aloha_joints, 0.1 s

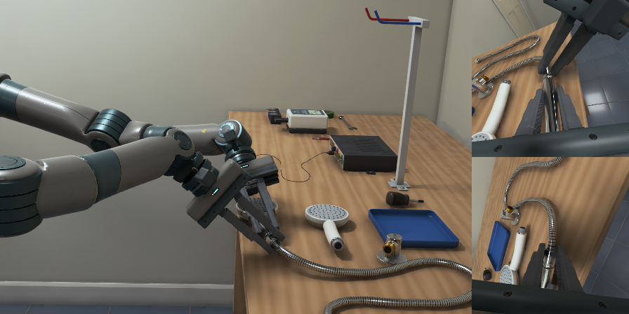R joints 86 58 -88 106 -137 66 146, 769 -400 32, 74 -14 -65, -67 -9 -74, 21. L joints 71 -19 -39 34 -104 58 -71, 774 -331 26, 14 -86 -49, -96 0 -28, 25. Torso joints 562. Camera 495 -1458 529, 18 94 -29, 98 -17 4
[1.238, -0.324, -0.675, 0.592, -1.812, 1.014, -1.248, 0.19, 1.506, 1.018, -1.542, 1.850, -2.398, 1.153, 2.553, 0.16, 0.562]

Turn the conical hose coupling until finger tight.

[1.249, -0.331, -0.676, 0.570, -1.806, 1.030, -1.261, 0.00, 1.623, 0.844, -1.536, 1.516, -1.942, 1.419, 2.272, 0.00, 0.562]
